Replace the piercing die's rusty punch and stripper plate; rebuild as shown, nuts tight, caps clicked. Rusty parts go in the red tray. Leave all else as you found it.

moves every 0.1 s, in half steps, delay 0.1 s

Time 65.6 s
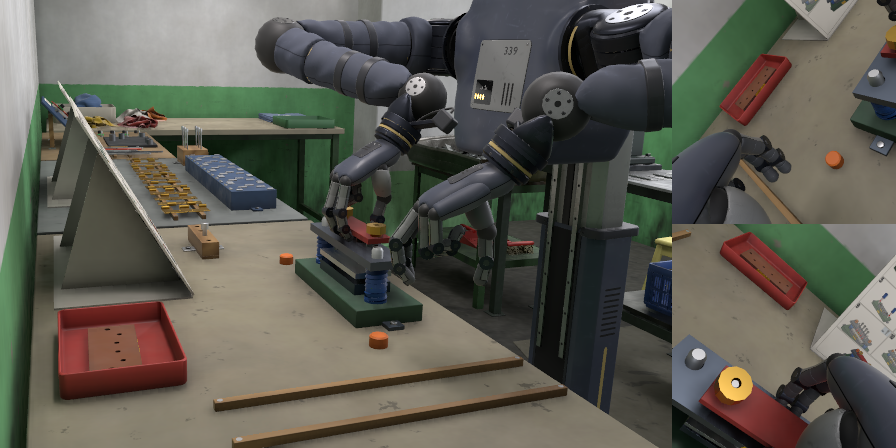C514 R514566512500600500408500461026t516526624i524567625m505566625r490542556l478542551e480499575 L537563451500600500600500494067t515494624i524413625m506412625r490459566l478461559e639501432

hold
R503504501t502525492i498488497m500488496 L489508512t500490500i500509500m500508500
Rt501500500i500499500m500499500 L471518525t500486500i500513500m500512500
R501504502502500499500t500499500i500502500m500502500 L453530535t500487500i500512500m500512500
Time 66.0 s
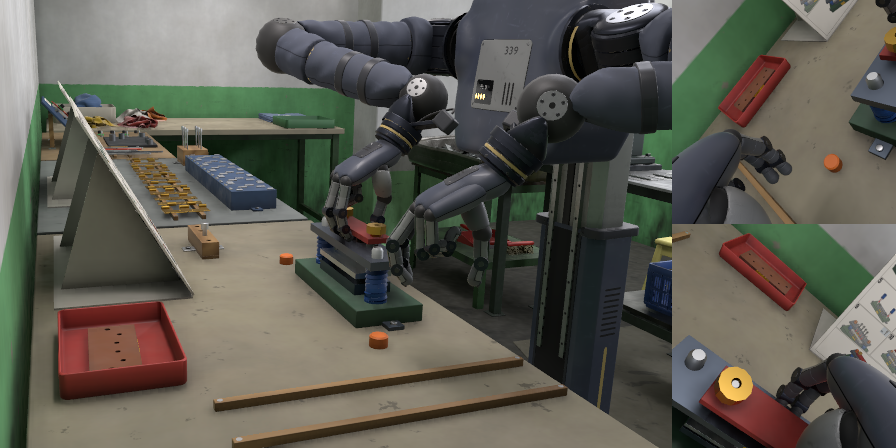C514 R515566512499600499408499461027t515525624i524567625m505566625r490542556l478542551e480500575 L536564453500600500600500494057t515489624i524418625m506416625r490459566l478461559e637501432

R501504502t500498500i500503500m500503500 L443536537t500497500i500502500m500502500
Rt500498499i500504500m500504500 L444536539t501484497i499508499m500508498r500500498l501499499e426534488
Rt500492500i500509501m500508501r500499502l500499501 L452534536t499498500i500503500m500504500r500501500l501500501e432530493
Ri500512501m501511501r500497503l501497503 L470534523t500499500i500502500m500502500l500500501
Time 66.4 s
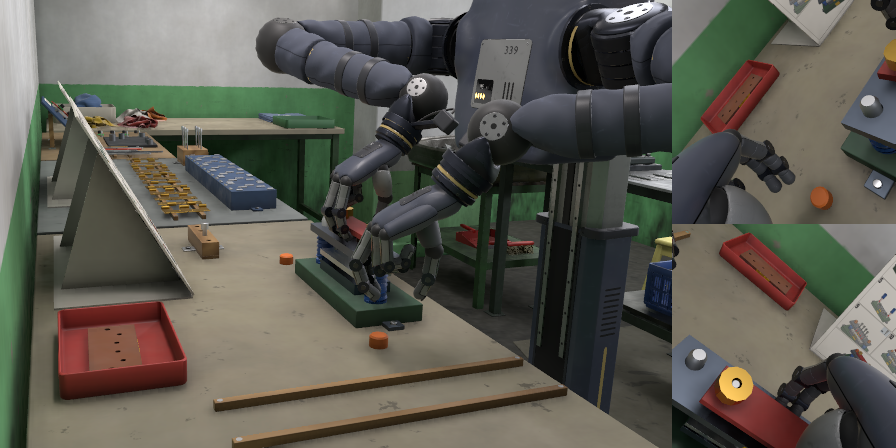C514 R515566512500600500408500461033t515522624i524570625m505569625r490542556l478542551e480499575 L524572461500600500600500494032t516475623i523428625m506427624r490459565l479461559e623509428

R501500502t500495500i500513500m501511500r500499506l500499504 L487532509t501487497i499508498m500508498r500500499l500500499
R500480500t500499500i500510500m501509500r500499504l500499503e498482501 L495520503t500502501i500499500m500500501r500499500l500499500
R497454502t500501500i500503500r500500503l500501504e497466507 Lm500498501l501500500e500502500
R492432513i500495500m500498500r500500502l501499504e494456519 Lm500496501r500500501
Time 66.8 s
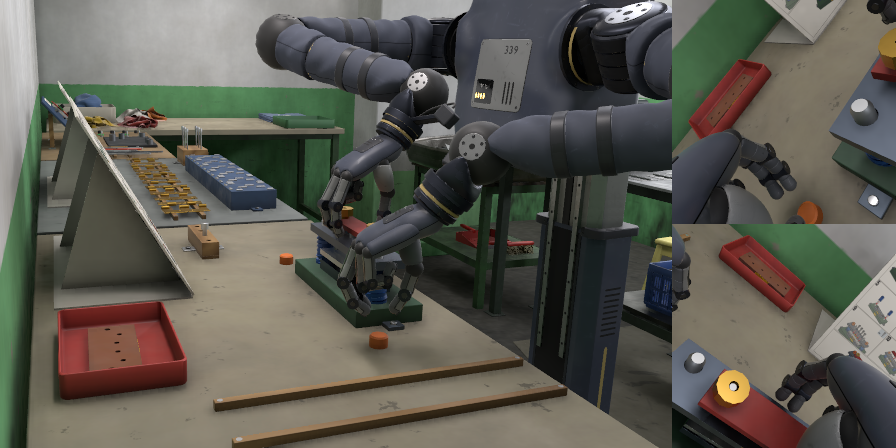C514 R515563512500600500408500461052t515516624i524584625m506581625r490540562l478540555e480498575 L521578463500600500600500494026t516472623i523431624m506431625r490460565l479461559e617513428

R484424526500498500500i500493500m500495500r500500502l501499504
R465452551500486500500r500500502
R445488572502474499500r500500502 Lt500501500
R436508583502470499500r500500502e472496650
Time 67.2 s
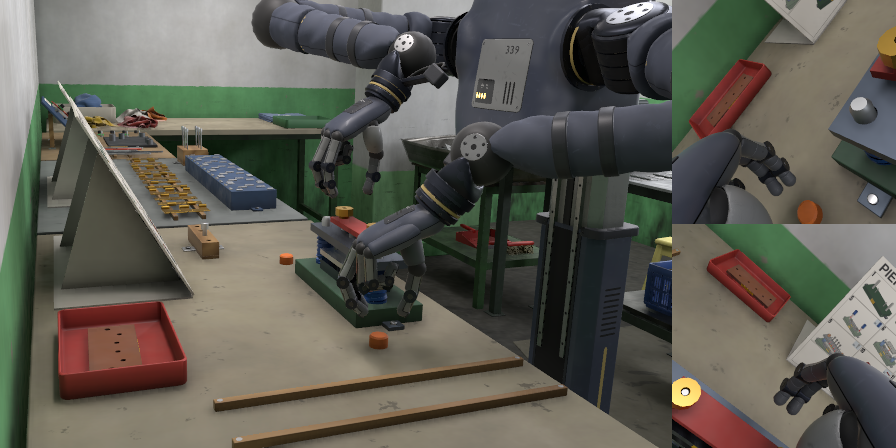C514 R509551520500600500411500455046t515517624i524578625m506577625r490540564l479539559e477489586 L521578463500600500600500494035t515478625i523428625m506428625r490460566l479461559e617514428

R435512586500470500500e488498662
R439516584500474500500e504506660
R444526577500478500500e517514651
R450546568500480500500
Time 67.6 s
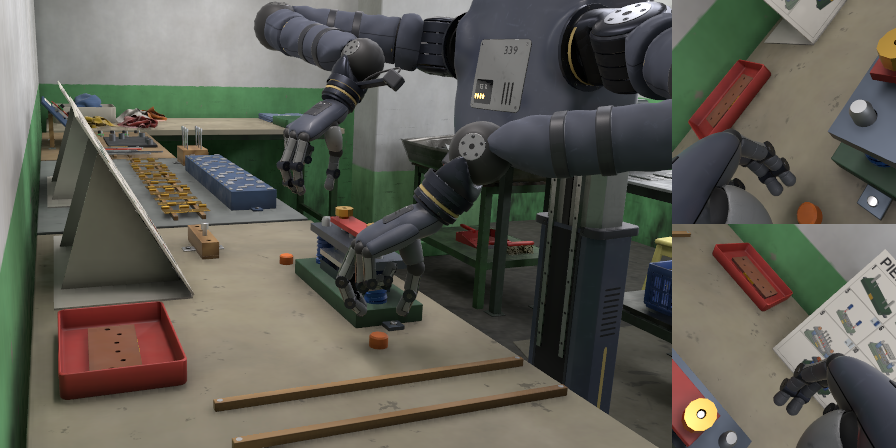C514 R495554539500600500422500437046t515517624i524577625m506577625r490540566l479539559e475490620 L521578463500600500600500494036t515479625i523428625m506428625r490460566l479461559e617514428

R456564560500482500500
R466576543500488500500
R478578528500492500500
R489564515
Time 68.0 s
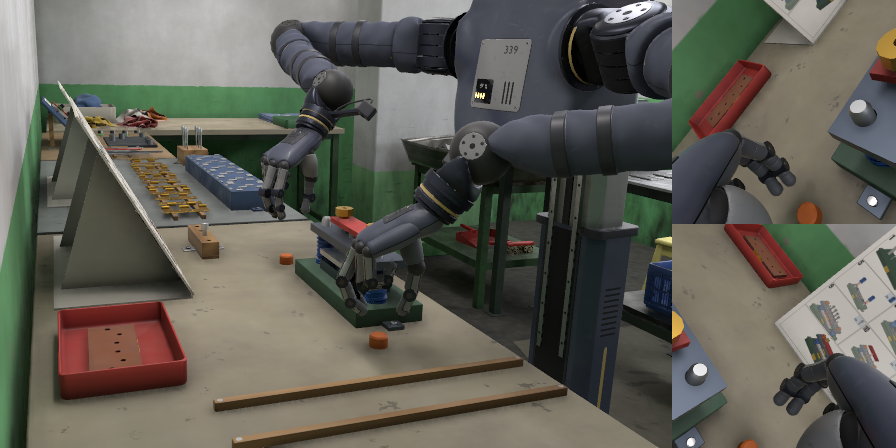C514 R487569550500600500431500428046t515517624i524577625m506577625r490540566l479539559e481497642 L521578463500600500600500494036t515479625i523428625m506428625r490460566l479461559e617513428

R497548507e501520504
R499526503e499510498
Re499502496
R500500500
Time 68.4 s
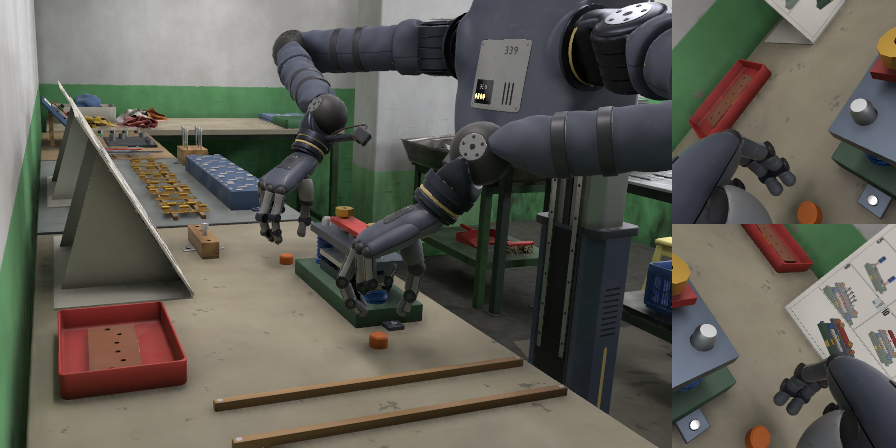C514 R486578552500600500431500427046t515517624i524577625m506577625r490540566l479539559e481502644 L521578463500600500600500494036t515479625i523428625m506428625r490460566l479461559e617514428

hold
hold
hold
R501500497 L497500499
R499500496
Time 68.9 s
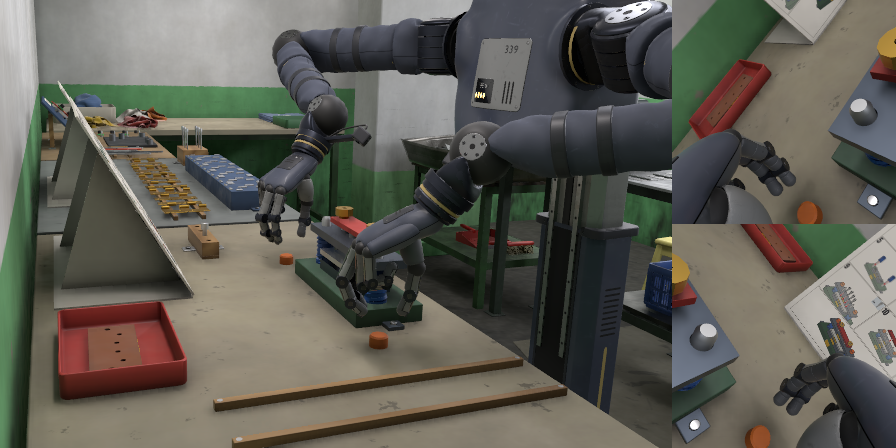C514 R486578552500600500431500427046t515517624i524577625m506577625r490540566l479539559e481502644 L521578463500600500600500494036t515479625i523428625m506428625r490460566l479461559e617513428

hold
hold
hold
R499514503t500504500i500495500m500496500 L500516500
R498530504 L499530498
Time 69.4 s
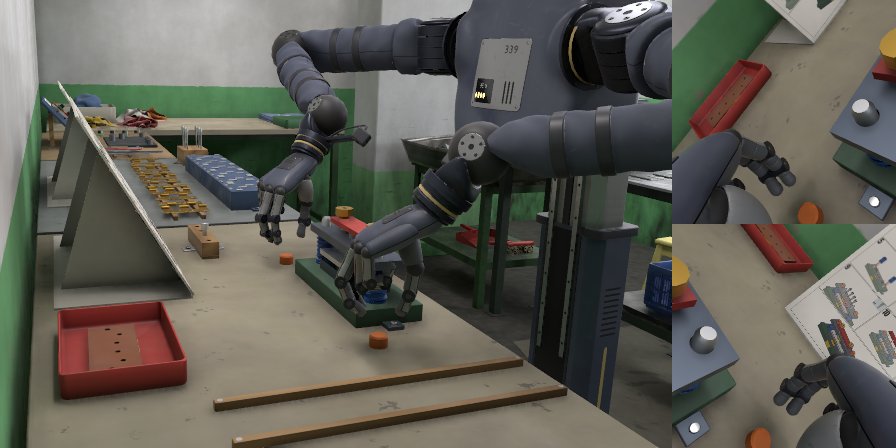C514 R485578551500600500431500427046t515517624i524577625m506577625r490540566l479539559e481502643 L521578463500600500600500494036t515479625i523428625m506428625r490460566l479461559e617513428

R497532502t499500500i500500501m500500501 L499532498
R500528500498498501500t500509499i499496500m500496499r500500499l500500499 L500528500
R500526500t500502500i500499500m500499500r499500500l500501500 L502526499
R501522502t501508499i500494499m500495499r500500499l500500499 L500520500
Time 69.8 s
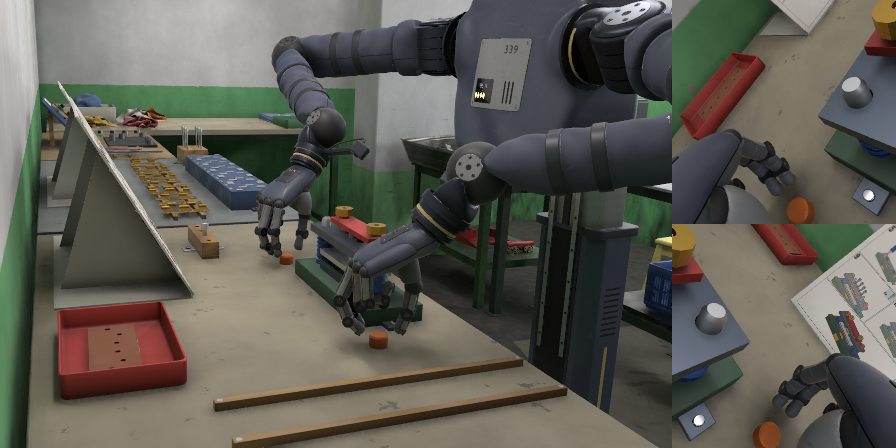C514 R485584552500600500432500427039t515520624i524574626m506574625r490540566l479539559e481506643 L520585463500600500600500494036t515479625i523428625m506428625r490460566l479461559e616516429

R501512502t500497501i500501500m500500501r500500501l500500501 L500512500
Ri500501500 L498504501
hold
Rm500501500 L500498500
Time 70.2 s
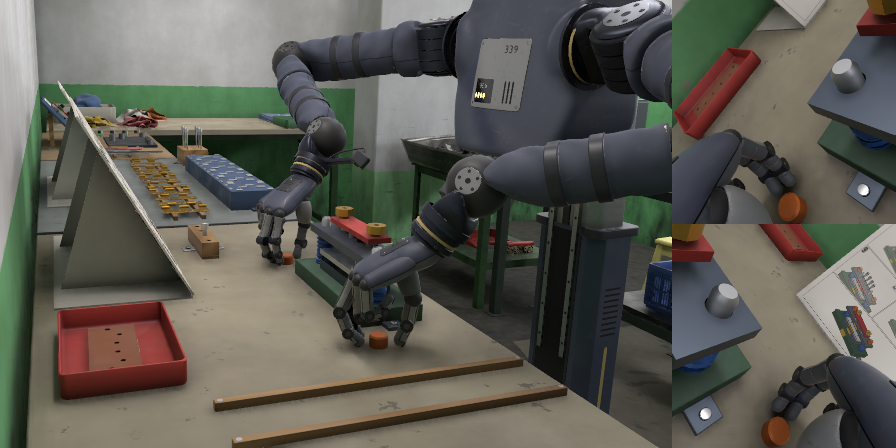C514 R485587552500600500432500427034t515523624i523572625m506571625r490540566l479539560e481508642 L520587463500600500600500494036t515479625i523428625m506428625r490460566l479461559e615517429

hold
hold
R500500500t500506500i500495500m500495500 L500500500t500494500i500504500m500505500
R500502500 L500502500
Rt500506500i500495500m500494500 Li500504500
